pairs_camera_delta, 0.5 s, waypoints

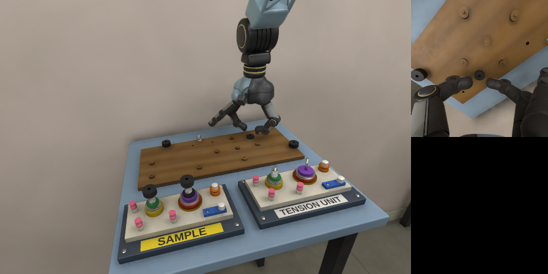R 143 -20 706, 5 85 52, -85 -24 48, 26, tips 0 -26 158, 30 124 157, 0 23 160, -30 125 157. Base. Camera 382, -8 -86 -50

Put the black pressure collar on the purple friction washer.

position x=+1 y=+17 z=+9 rotation rx=-0.1 ry=+0.0 rz=+0.0 grip=+1 thumb thumb_x=+0 thumb_y=+0 thumb_z=+0 index index_x=+0 index_y=+0 index_z=+0 middle middle_x=+0 middle_y=-1 middle_z=+0 ring ring_x=+0 ring_y=+0 ring_z=+0
